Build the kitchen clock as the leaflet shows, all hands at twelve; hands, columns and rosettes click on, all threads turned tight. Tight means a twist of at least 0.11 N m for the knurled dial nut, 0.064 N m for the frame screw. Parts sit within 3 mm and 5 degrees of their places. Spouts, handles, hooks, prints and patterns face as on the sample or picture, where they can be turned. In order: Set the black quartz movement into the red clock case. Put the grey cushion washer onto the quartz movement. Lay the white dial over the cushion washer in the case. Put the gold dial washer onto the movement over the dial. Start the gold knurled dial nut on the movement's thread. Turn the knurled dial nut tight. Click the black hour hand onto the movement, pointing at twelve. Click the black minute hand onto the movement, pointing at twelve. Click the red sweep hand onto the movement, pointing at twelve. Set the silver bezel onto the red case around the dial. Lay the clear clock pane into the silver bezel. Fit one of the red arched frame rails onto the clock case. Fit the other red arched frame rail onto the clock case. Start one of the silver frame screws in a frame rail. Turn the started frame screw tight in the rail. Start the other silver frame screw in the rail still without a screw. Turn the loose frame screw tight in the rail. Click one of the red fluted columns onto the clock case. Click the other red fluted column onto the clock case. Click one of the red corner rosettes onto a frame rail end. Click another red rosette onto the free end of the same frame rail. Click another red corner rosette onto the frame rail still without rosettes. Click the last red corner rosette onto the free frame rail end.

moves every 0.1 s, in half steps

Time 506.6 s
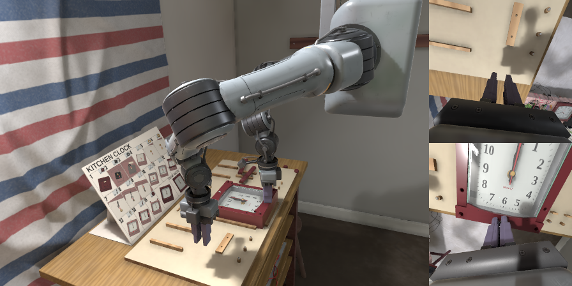C522 R535661498500600500514500599007e545565566 L480652436500600500590500457018e489541376

R500500500502616499500e497496497
R500500500502616499500e494492496
R500500500502616499500e497496497
R500500500502618499500e499500498
R500500500502618499500e499502498
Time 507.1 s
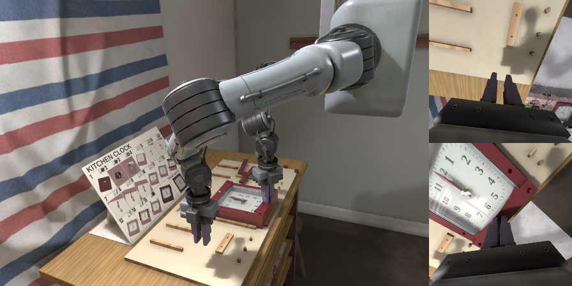C522 R535661498500600500595500530007e544564566 L480652436500600500590500457018e489541376

R500500500501616497500e497496497
R500500500499616498500e500500500
R500500500500616500500e497496499
R500500500500616500500e503504501
R500498500500618500500e500500500
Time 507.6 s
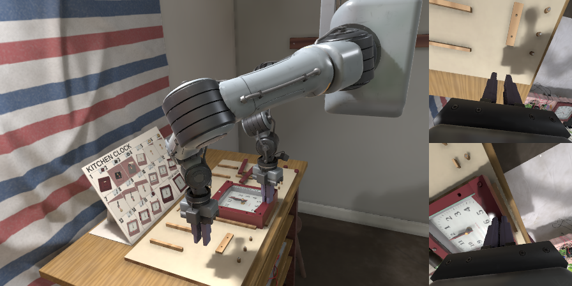C522 R535661498500600500569500428007e544564566 L480652436500600500590500457018e489541376

R500498500500618500500
R500500500500616500500e513522505
R500500500500608500510
R498500501499566498509
R500500500499522498500
